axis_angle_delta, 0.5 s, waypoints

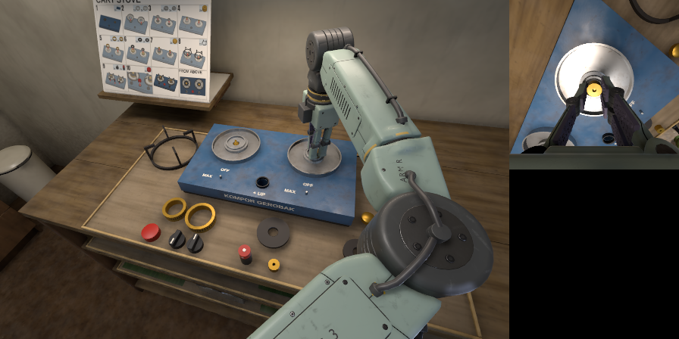R 830 126 111, 0 0 -100, -58 -81 0, 22. Base. Camera 390 -68 554, 49 46 -74, 62 -78 -8

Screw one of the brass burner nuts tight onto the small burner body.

position: 0.0 0.1 0.0; rotation: 0.00 0.00 -1.00 65.2; gripper: 1.3
base: 0.0 0.0 0.0
